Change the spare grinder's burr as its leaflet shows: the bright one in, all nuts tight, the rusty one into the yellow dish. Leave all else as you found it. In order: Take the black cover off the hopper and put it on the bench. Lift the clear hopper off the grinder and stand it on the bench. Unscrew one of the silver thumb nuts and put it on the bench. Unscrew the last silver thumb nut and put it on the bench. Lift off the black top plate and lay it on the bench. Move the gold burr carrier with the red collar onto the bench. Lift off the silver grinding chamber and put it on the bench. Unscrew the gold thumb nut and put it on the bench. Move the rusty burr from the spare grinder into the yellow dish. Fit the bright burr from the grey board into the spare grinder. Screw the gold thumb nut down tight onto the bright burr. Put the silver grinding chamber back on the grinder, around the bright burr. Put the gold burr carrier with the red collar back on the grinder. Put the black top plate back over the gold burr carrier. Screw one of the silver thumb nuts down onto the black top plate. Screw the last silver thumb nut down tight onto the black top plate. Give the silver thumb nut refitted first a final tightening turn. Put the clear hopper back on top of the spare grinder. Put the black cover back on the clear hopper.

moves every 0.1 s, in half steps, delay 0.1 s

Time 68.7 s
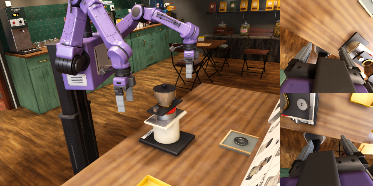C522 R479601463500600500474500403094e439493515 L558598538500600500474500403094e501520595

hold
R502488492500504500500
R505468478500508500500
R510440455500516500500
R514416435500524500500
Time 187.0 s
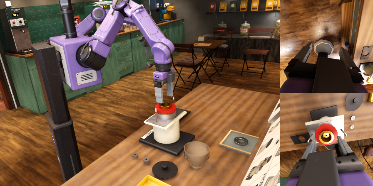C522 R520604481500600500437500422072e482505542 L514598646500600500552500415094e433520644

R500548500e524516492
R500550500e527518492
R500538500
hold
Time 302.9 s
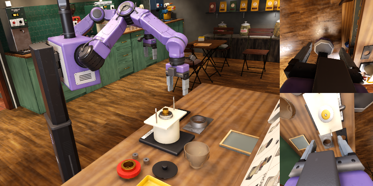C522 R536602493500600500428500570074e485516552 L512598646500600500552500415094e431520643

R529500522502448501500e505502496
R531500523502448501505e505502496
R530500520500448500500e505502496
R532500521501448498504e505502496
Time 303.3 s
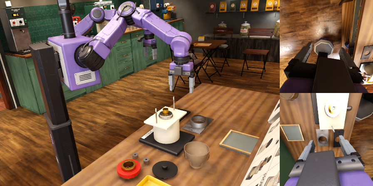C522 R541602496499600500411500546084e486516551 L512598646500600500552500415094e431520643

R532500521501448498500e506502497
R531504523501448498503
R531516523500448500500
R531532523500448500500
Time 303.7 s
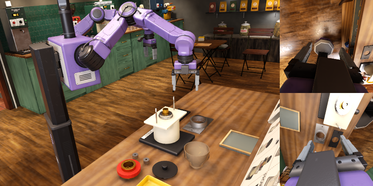C522 R546602500500600500402500519091e487517551 L512598646500600500552500415094e431520643

R532550521500450500500
R532566521500450500500
R532576521500448500500e531540496
R529582522501448498500e533544497
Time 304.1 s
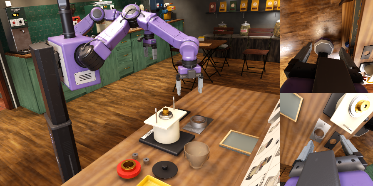C522 R551611503499600500400499490091e490520549 L512598646500600500552500415094e431520643

R529582522501448498500
R531582523501448498500
R531584523501448498500
R532584521499448497503
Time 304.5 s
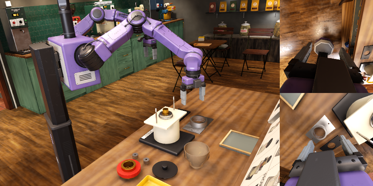C522 R556624507500600500408500461091e496527548 L512598646500600500552500415094e431520643

R530584520498448499500e531556493
R529582522500450500500e528558494
R527576521500452500500e526558493
R526570520501456498500
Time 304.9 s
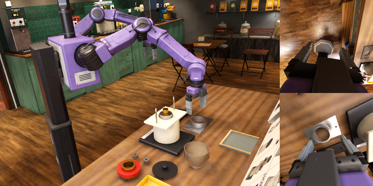C522 R561638510499600500423499437094e501535547 L512598646500600500552500415094e431520643

R521556516501466498500
R515540510501474498500
R508522506
hold
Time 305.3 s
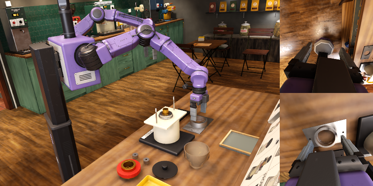C522 R565646513500600500436500423094e504543545 L512598646500600500552500415094e431520643

hold
R500500500
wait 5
R497506501
R497516501
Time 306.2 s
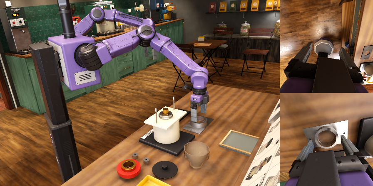C522 R565647513500600500437500422094e505544545 L512598646500600500552500415094e431520643

R497530501
R499538502
R500540500
R500536500
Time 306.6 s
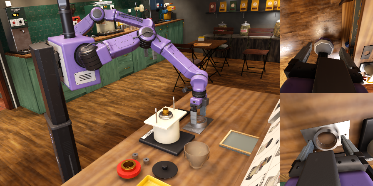C522 R565652513500600500437500422094e505546545 L512598646500600500552500415094e431520643

R500524500
hold
hold
hold
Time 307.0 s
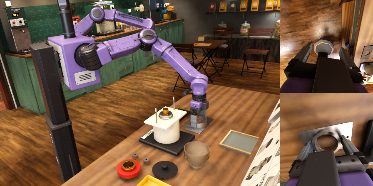C522 R565656513500600500437500422094e506549544 L512598646500600500552500415094e431520643

hold
R500500500500498500460
R500500500500498500460
R500500500500500500460
R500500500500500500490
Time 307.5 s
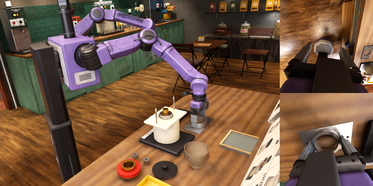C522 R565656513500600500438500422087e506549544 L512598646500600500552500415094e431520643

R500492500500500500490
R500478500500500500490
R500466500e492482511
R499460502e490476511
R497466501e493484510
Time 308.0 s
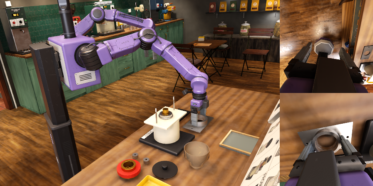C522 R565653513500600500438500422087e506547544 L512598646500600500552500415094e431520643

R497478501e495488504
Re499496502
hold
hold
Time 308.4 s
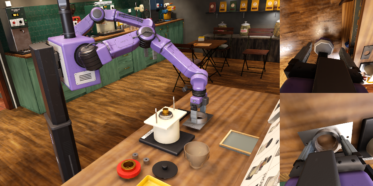C522 R565650513500600500438500422088e505545545 L512598646500600500552500415094e431520643

hold
R496472498
R493444496
R489406494
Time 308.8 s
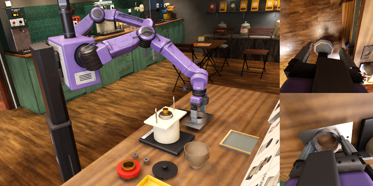C522 R565648513500600500438500422088e505545545 L512598646500600500552500415094e431520643

R484380492
R481362488e460416511
R480352487e454416510
R476350485e451420508
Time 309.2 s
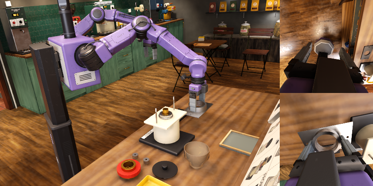C522 R562630511500600500438501422088e500533546 L512598646500600500552500415094e431520643

R470354480
R449374464
R426398448
R401434430e449442498
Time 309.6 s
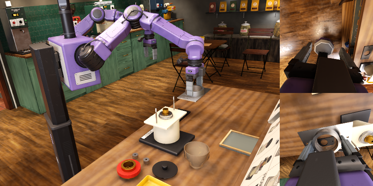C522 R557608508501600500438501422088e492521547 L512598646500600500552500415094e431520643

R386466420
R380486415
R378496414e471464487
R383498418e476470485
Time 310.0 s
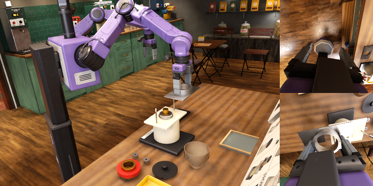C522 R540602495501600501438501422088e484512546 L512598646500600500552500415094e431520643

R392498426
R413498441
R436498458
R463498476
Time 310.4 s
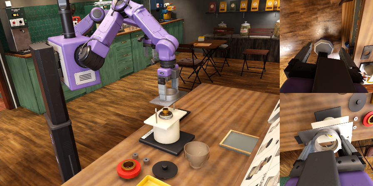C522 R524602484501600501438501422088e481507543 L512598646500600500552500415094e431520643

hold
hold
hold
R498498499
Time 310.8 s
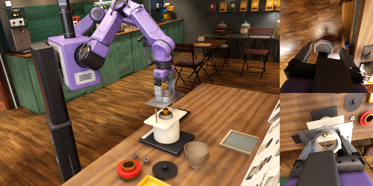C522 R521602481500600500438500422088e480506542 L512598646500600500552500415094e431520643

hold
hold
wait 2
R497504501
R497512501
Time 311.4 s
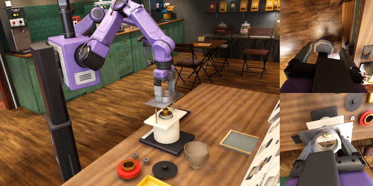C522 R521602481500600500438500422088e480506542 L512598646500600500552500415094e431520643

R497522501
R497528501
R499522502
hold
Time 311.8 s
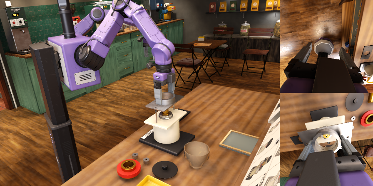C522 R520606481500600500438500422088e481506541 L512598646500600500552500415094e431520643

hold
hold
hold
R498518499
R498540499e523518494
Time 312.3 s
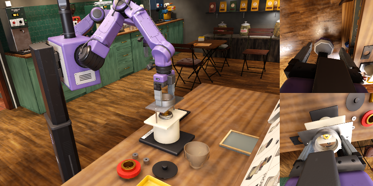C522 R520607481500600500438500422088e482507541 L512598646500600500552500415094e431520643

R498560499
R500564500
R500556500
R499544502
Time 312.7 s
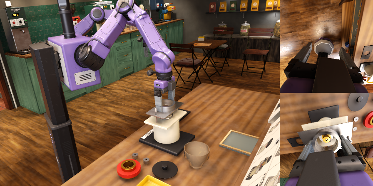C522 R520615481500600500438500422088e486510539 L512598646500600500552500415094e431520643

R500534500
R499526502
R500518500500502500500
hold
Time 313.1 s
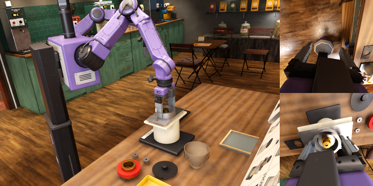C522 R520622481500600500438500422088e490512537 L512598646500600500552500415094e431520643

hold
hold
hold
R500500500500500500510
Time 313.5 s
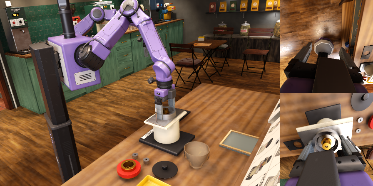C522 R520623481500600500437500422088e490513536 L512598646500600500552500415094e431520643

hold
hold
R497500501
hold
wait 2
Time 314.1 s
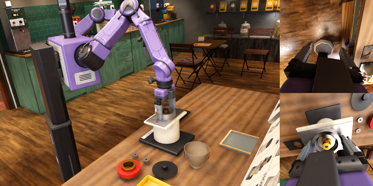C522 R520623481500600500437500422094e490513536 L512598646500600500552500415094e431520643

R500478500
R500452500
R500416500e460474529
R497392496500500500496e449468532
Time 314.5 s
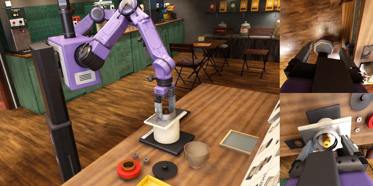C522 R520619481500600500437500422094e489511537 L512598646500600500552500415094e431520643

R480396478
R460416452500500500493
R438450425
R423478406500500500495e498482447
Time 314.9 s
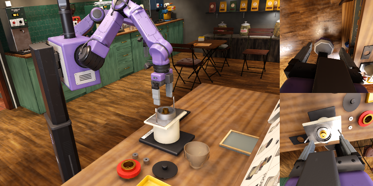C522 R517603477501600500437501422085e481506540 L512598646500600500552500415094e431520643

R416496397
R413506394499500502496
R416520397
R420540402e522506406
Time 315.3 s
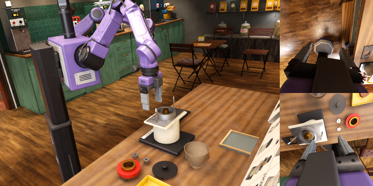C522 R504602461501600501437501422076e481503530 L512598646500600500552500415094e431520643

R427566412e528516399
R434586420e529526393
R441600428e524536389
R444606430497500501497e519542386
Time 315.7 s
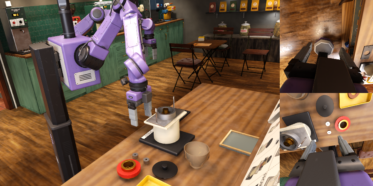C522 R493612447500600501437501422076e485505514 L512598646500600500552500415094e431520643

R445608433e513550385
R446606435e506554386
R450600440e501556394
R455588447e496554408
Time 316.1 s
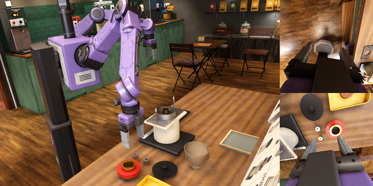C522 R484629436500600501438501422073e487512495 L512598646500600500552500415094e431520643

R465568459e494546429
R475550471
R486528484
R493514492
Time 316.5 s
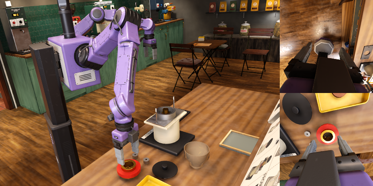C522 R479640430500600501437500422073e487520482 L512598646500600500552500415094e431520643

hold
hold
hold
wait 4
R500512500
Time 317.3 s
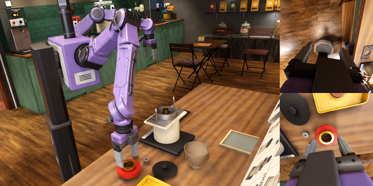C522 R478641429500600500437500422073e486521481 L512598646500600500552500415094e431520643

R498526499
R498542499
R500548500
R500538500
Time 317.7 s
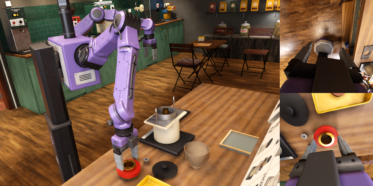C522 R478646429500600500437500422073e486523479 L512598646500600500552500415094e431520643

hold
R500506500
hold
hold
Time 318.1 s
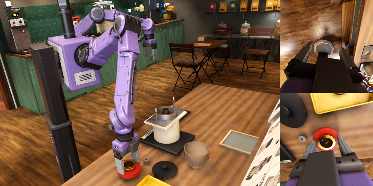C522 R478649429500600500437500422073e486526476 L512598646500600500552500415094e431520643

hold
R500500500500500500460
R500500500500500500460
R500498500500500500460
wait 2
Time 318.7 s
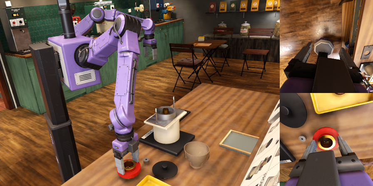C522 R478649429500600500437500422064e486526476 L512598646500600500552500415094e431520643

R500500500500500500490
R500492500500500500490
R500478500500500500490
R500466500
R497458501
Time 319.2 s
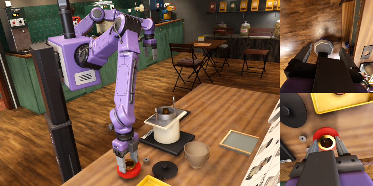C522 R478648429500600500437500422057e486525476 L512598646500600500552500415094e431520643

R496460503
hold
hold
hold
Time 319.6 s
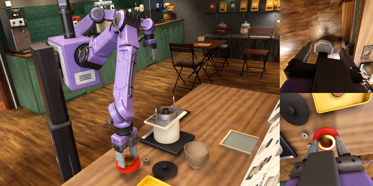C522 R478643429500600500437500422057e486522479 L512598646500600500552500415094e431520643

hold
R509476509
R517454523
R530424538
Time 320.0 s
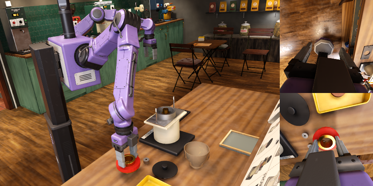C522 R478642429500600500437500422057e486521480 L512598646500600500552500415094e431520643

R538404552
R546388558e504440608
R548380564e500444620
R548378564e492450622
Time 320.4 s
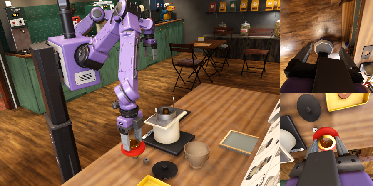C522 R485627437500600500437500422057e487513492 L512598646500600500552500415094e431520643

R550378564e483456622
R550378564e475462618
R551380567e469468615
R556390574e466476608
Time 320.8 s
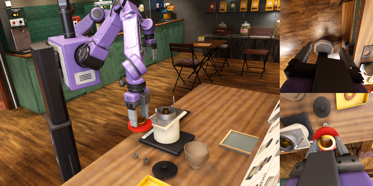C522 R493608447500600500437500422057e485505512 L512598646500600500552500415094e431520643

R565404584e466484604
R574432595e470494595
R581458604e479504588
R587484609e486512578
